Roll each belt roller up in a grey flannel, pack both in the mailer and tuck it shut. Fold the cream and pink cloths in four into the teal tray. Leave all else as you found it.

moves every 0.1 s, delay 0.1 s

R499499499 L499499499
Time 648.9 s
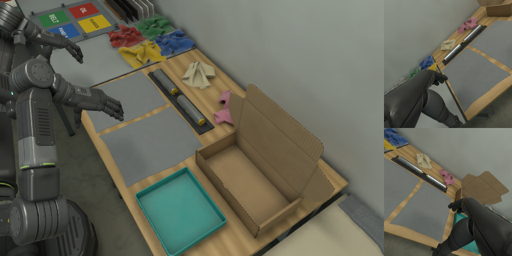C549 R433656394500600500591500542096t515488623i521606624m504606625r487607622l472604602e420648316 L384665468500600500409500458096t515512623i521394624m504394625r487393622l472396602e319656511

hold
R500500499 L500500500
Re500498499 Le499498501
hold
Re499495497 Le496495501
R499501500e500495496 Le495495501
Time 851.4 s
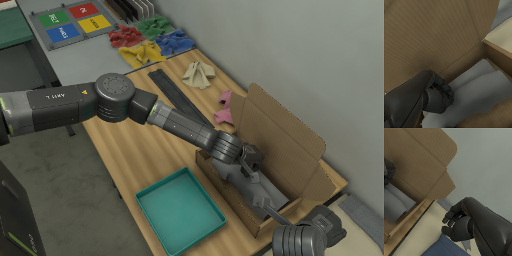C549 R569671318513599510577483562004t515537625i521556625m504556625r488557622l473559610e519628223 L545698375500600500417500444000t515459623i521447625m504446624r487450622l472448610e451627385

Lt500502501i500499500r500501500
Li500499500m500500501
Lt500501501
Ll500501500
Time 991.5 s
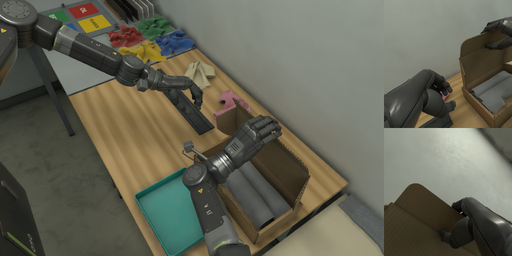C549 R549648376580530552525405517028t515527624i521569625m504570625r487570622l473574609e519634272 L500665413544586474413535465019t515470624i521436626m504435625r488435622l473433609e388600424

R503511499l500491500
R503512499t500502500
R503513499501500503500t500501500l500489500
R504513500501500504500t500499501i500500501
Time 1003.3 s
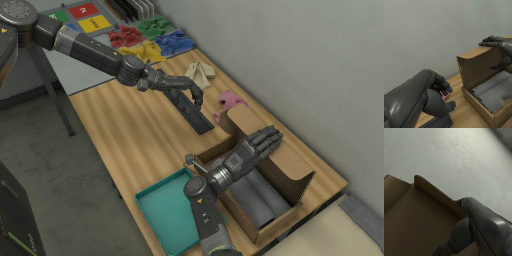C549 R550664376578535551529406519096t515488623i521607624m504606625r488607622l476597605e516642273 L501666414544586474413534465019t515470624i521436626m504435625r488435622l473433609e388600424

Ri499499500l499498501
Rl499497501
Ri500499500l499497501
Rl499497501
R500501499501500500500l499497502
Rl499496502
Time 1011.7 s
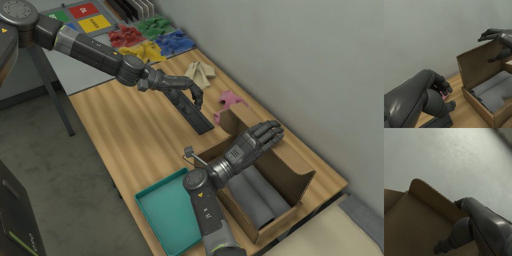C549 R549656376577539551533408521086t515499626i521597626m504602625r488599621l472599605e518638271 L501666414544586474413534465019t515470624i521436626m504435625r488435622l473433609e388600424

R491489490497500506500t500505501i500497500r500496500
R488490487497500507500t500506500i500497500l500499501e506490490
R485492481497500508500t500493498i500502499m500498500r500499500l500497501
R484493477497500509500t500496498i500500499m500495500r500495500l500495502
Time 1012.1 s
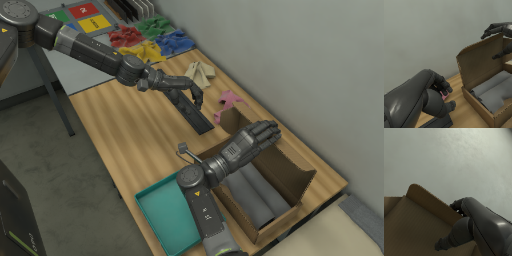C549 R544653372573548549541413525077t515504627i521594626m504599625r488595621l473596606e520634266 L501666414544586474413534465019t515470624i521436626m504435625r488435622l473433609e388600424

R487494474498500510500t500502498i500494499m500490500r500495500l500493503
R492495474498500511500t500508499i500490500m500488500r500495500l500494502
R500496475498499512500t500510499i500489500m500488500r500501500l500493501e505491476 Lm500501500r500501500l500501500
R507498476499499512500t500504500i500495500m500500501e505489474 L501499499499499500500
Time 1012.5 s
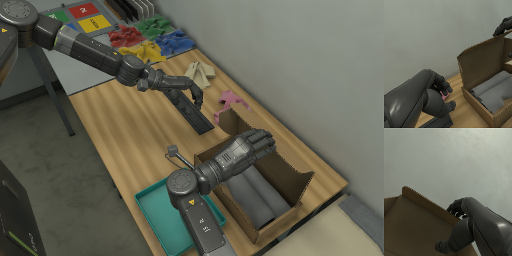C549 R539651362564560547554421528068t515505624i521588626m504589625r488590621l473588609e523632256 L501666413544586474413534465019t515470624i521436626m504435625r488435622l473433609e388600424

R512499473500500514500t500504500i500496500m500503500l500496500e504489469 L503498499498498501500t500499500i500501500l500501500
R514501470501499515500t500505500i500501500l500497500e502491464 L504498499497497502500m500501500
R516500467502499516500l500496500e500490459 L506496499496497502500t500498500i500502500r500501500l500501500
R517501465503499517500t500504500l500496500e497490457 L506497499495496502500t500494499i500504499m500502500
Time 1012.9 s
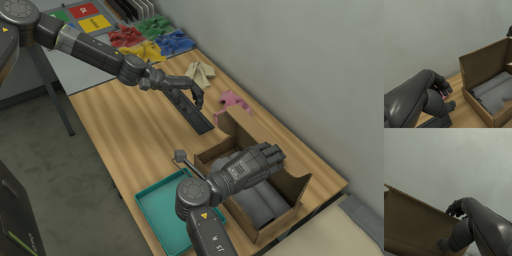C549 R544652351550572548568433529061t515512624i521585626m504590625r488593621l473583609e524628241 L502665414544586472413532461018t515469624i521437626m504437625r488436622l473434609e390598424

R517501465504499517500t500504500i499500500l500501500e495488456 L508496499494495502500t500499500i500502500m500501500r500501500l500502500
R517504465504499517500e493487457 L508497499494494502500i501500500r500501500l500501500
R515504468504499517500t499508500 L509496499494495502500i500499500m500501500r500501500l500501500
R514504472504499516500t500504500i500497500m499498500r500499500l500503500 L509496500494495502500
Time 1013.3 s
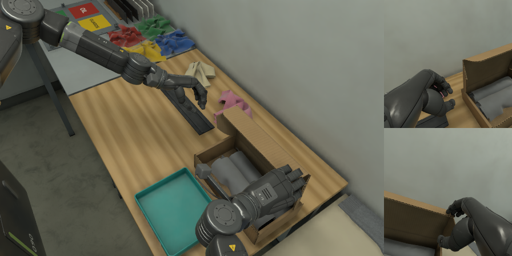C549 R550653337531579553582450527058t516516624i520586626m504592625r488593621l473583609e521623224 L505664413543584468416525452014t515467624i521439625m504438625r488437622l473435609e395595423

R515505477504498515500t500504500m500498500 L511497500493495502500t500499500i500501500m499500500r500502500l500502500
R518507481504497515500t500503499i500494500m500497500l500501500 L513497500493495501500t500494498i500504499m500501499
R522507486504496515500t500505499i500495500m500496500r500499500l500501500 L515495499493495501500t499500500i500499500m501500500r500502500l500502500
R527507491504496514500t500499500i500499500m500498500r500497500l500499500 L516495499492494500500t500495499i500502500m501502500
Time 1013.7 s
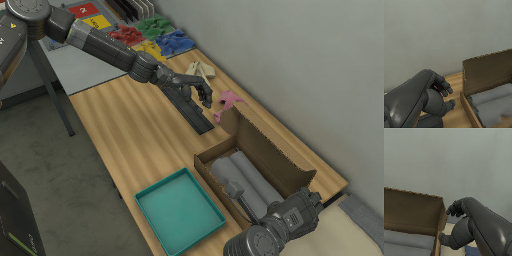C549 R556656328511581558591468528049t515521624i521582626m504588625r488593621l473585609e518620215 L511663413544582463419518444010t515465623i521441625m504439625r488439622l473437609e402592421

R529508495504495513500t500502501i500495500m500494500r500492500l500493500 L517495500492494500500t500502501i500500501m500501501r500502500l500502500
R527508499504495512500t500507501i500490500m500489500r499488500l500489500 L516498499493495500500t500498500i500501500
R523506503504496510500i500488500m500488500r499488500l500490500 L515497499494496500500t501490497i500506498m500503499
R519504507503496507500t500509500i500487500m500488500r500488500l500490500e508490517 L512498499495496499500t500499500i500502500m500501500
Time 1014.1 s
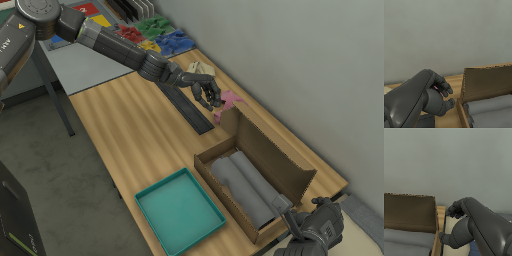C549 R568660327491578563593484533036t515526625i521574626m504579625r487583621l473577610e519617217 L518662413547578457423511437009t515464624i521441625m504440625r488441622l473439609e409591419

R515503509501497506500t500503500i500488500m500488500r500488500l500489500 L509498499497497499500t501495498i500504499m500502499
R512502511501497505500t500503500i500494500m500488500r500488500l500489500 L508499498497497499500t499506502i500498501m500500501
R509503511501497504500t500503500i500494500m500488500r500488500l500495500 L507499499
R508501509501498503500t500504500m500495500r500489500l500496500 L506498499498498499500
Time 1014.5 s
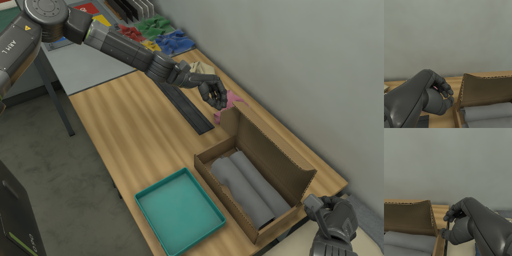C549 R574662331482575564592491537017t515532625i521562626m504565626r487568622l473564610e522615224 L523662412549575455426508433004t515461623i521444625m504442625r488441622l473439609e412593418

R505500505501499502500t500502499i500497499r500495500 Lt500502501
Rt500508498i500495498m500498499r500496500 L500499499
R499499500500500500500t500501500i501500500m500497500
hold
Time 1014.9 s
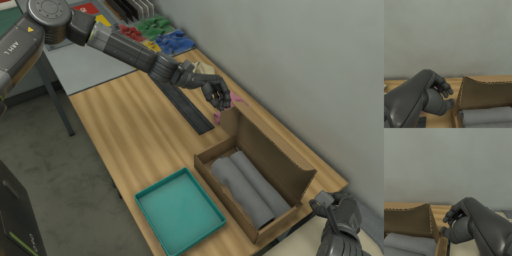C549 R576662333479574564592493539006t515537624i521556624m504560625r487560622l473561610e523616227 L525662412550574455427508432008t515465624i521442625m504442626r488441622l473439609e412593418

Ri500502501m500499500
hold
hold
R498499500 L499499500
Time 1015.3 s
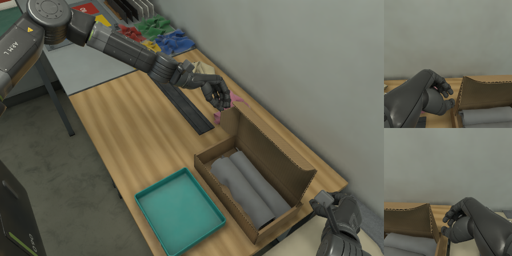C549 R576662333479574564592493539008t515536624i521558626m504558625r487559622l473561610e523616227 L524662412550574455427508432008t515465625i521442625m504442626r488441622l473439609e412593418

R497499501 L498499501
hold
hold
hold
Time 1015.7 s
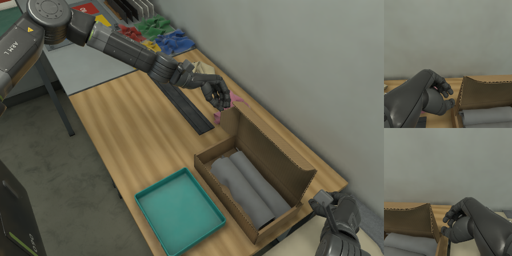C549 R576662333479574564592493539008t515536624i521558626m504558625r487559622l473561610e523616227 L524662412550574455427508432008t515465625i521442625m504442626r488441622l473439609e412593418

hold
hold
hold
hold
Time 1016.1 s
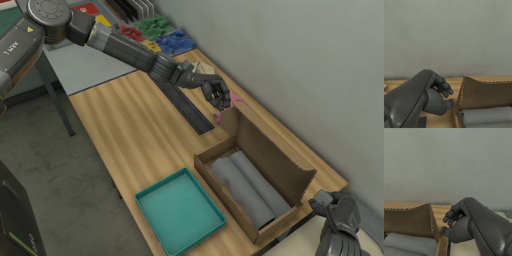C549 R576662333479574564592493539008t515536624i521558626m504558625r487559622l473561610e523616227 L524662413550574455427508432008t515465625i521442625m504442626r488441622l473439609e412593418

hold
hold
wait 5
R497498501500498500500 L500499498500501500500
R496497503500497500500 L501499496500503500500
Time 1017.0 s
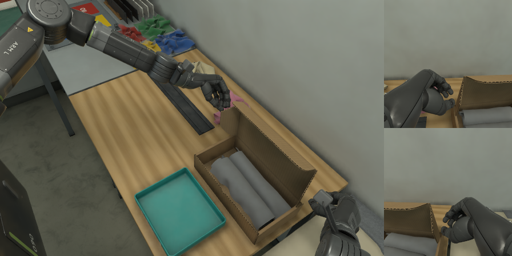C549 R575662334478574564592493540008t515536624i521558626m504558625r487559622l473561610e523616227 L524662412550574455427508432008t515465625i521442625m504442626r488441622l473439609e412593418

R495497504500496500500 L502499494500504500500
R494497505500496499500 L503499492500504500500
R493497505500497499500 L503498491500503500500
R493497505500497500500 L502498493500502500500
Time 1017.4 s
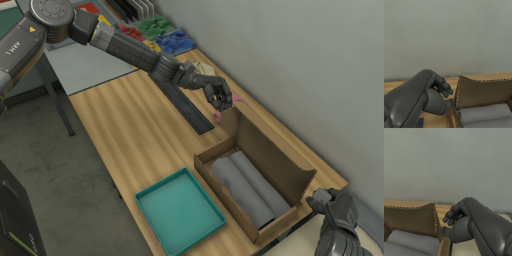C549 R573662336475574563589492544008t515536624i521558626m504558625r487559622l473561610e523617228 L526662409547574452423508436008t515465624i521442625m504442626r488441622l473439609e415591416

R494497505 L502499493
R495498505 L502499493500501500500
R494499505e501495503 L502499493
R494499505 L502499494
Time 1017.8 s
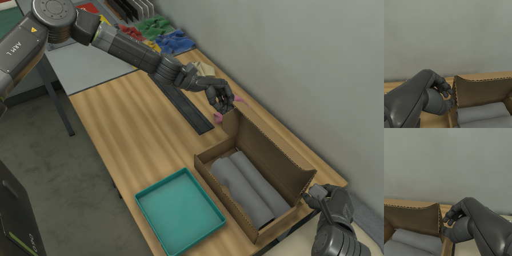C549 R572661338474574562589493546008t515536624i521558626m504558625r487559622l473561610e523616229 L527662407547574452423508437007t515465624i521442625m504442626r488441622l473439609e417591416

R495498504t500499500 L501499494
R496499503 L500499495
R495499500 L499500495
R494500498 L497500495
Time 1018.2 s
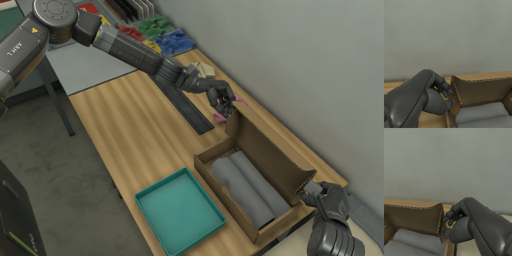C549 R570661339474574562589493546008t515535624i521558626m504558625r487559622l473561610e523615229 L528662405547574452423508437008t515465624i521442625m504442626r488441622l473439609e417592416

R493501496 L494501495i500499501
R491501496 L492502494
R491501495 L491502494i500499500
R490501496 L491502494
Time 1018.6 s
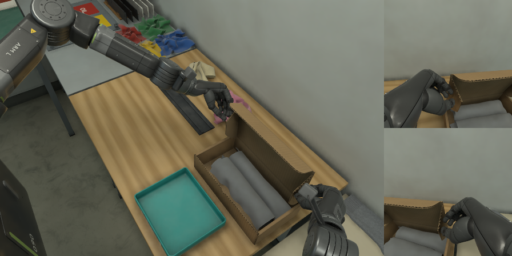C549 R567662337474574562589493546009t515535624i521559626m504558625r487559622l473561610e523615227 L525663403547574452423508437008t515465625i521441626m504442626r488441622l473439609e414594418

R490503495 L491503494
R490504494i501499499 L490504494
R490505494 L490504493
R489504494 L490505494i500501500
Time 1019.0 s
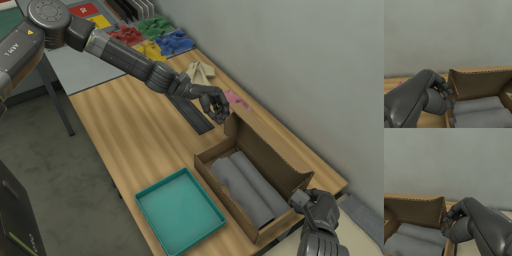C549 R564664335474574562589493546008t515535624i521558625m504558625r487559622l473561610e522615224 L522664401547574452423508437008t515465625i521441625m504442626r488441622l473439609e410598420

R490504495 L491505495
R493503496 L493503496
hold
R498500499i499500501
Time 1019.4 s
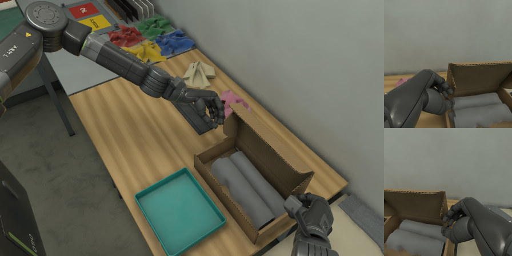C549 R561666333474574562589493546008t515535624i522558625m504558625r487559622l473561610e521615222 L519666399547574452423508437008t515465625i521442625m504442626r488441622l473439609e407601421

hold
Li501500500
hold
R500499498500499499500i500502500m500501500r500501500l500501500 L498498502500501499500t500501500i501499500m500499500r500499500l499499500
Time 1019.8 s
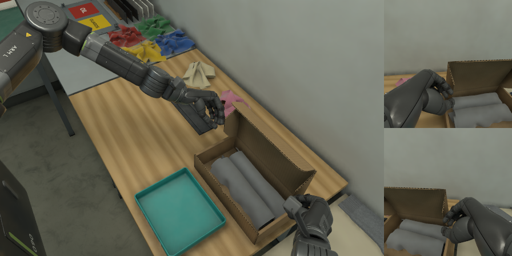C549 R561666333474574562589493546008t515535624i521558626m504558625r487559622l473561610e521615222 L519666399547574452423508437008t515465625i521442625m504442626r488441622l473439609e407600421

R504498495501497498500e500496499 L497498507501503498500
R509498492502495496500t500498500m500502500r500502500l500502500 L496498513502506497500t500502500i500497500m500498500r500498500l500498500
R513497491502493494500 L496497516504508496500
R513497492502491494500t500498500i500502500m500502500r500502500l500502500 L497497516504509495500t500502500i499496500m500498500r500498500l500498500
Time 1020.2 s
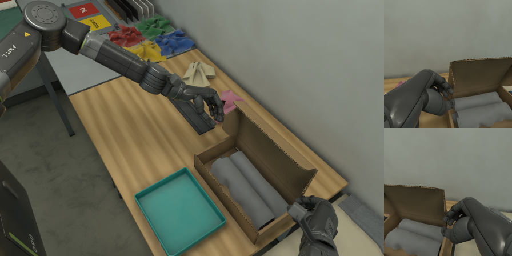C549 R565666331474574562585487551011t515534624i521560626m504560625r487560622l473563610e521617221 L518665404546574450418513444011t515466625i522440625m504440626r488440622l473438609e406600421

R512497494502491494500 L498498514504509495500
R511498498503491494500t500497500i500504500m500503500r500503500l500503500 L502498511504509496500t500503500i500497500m500497500r500497500l500497500
R510498503503491494500r500503500 L505498508504508496500i500498500r500497500
R510498507502492493500t500495500i500504500m500505500r500505500l500504500 L509497507505508495500t500505500i500496500m500496500r500495500l500496500
